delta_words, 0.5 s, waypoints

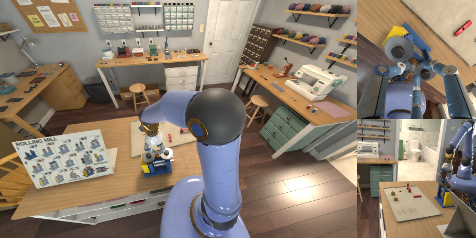R -117 582 338, 2 100 -1, 91 -1 41, 32, tips 0 -23 146, 20 12 147, -21 12 146. Base. Camera 784, 0 72 70, 100 0 0

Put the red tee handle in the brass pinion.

R right 50 down 82 away 159 cw 11 tipleft 1 open 1t500501500i501500500m499500500 B500500500
